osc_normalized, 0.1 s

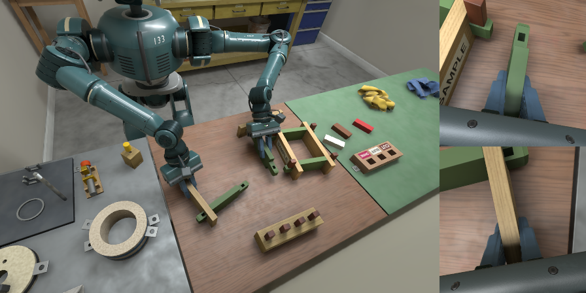R 585 87 30, 38 18 -91, 42 -91 0, 17. L 499 376 42, 64 5 -77, 7 -100 0, 17. Base. Camera 883 55 634, -59 22 -78, 25 97 8

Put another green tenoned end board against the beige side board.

[0.000, 0.000, 0.000, 0.000, 0.000, 0.000, 0.99, -0.011, -0.050, 0.091, 0.000, 0.001, -0.105, 0.99, 0.000, 0.000, 0.000]
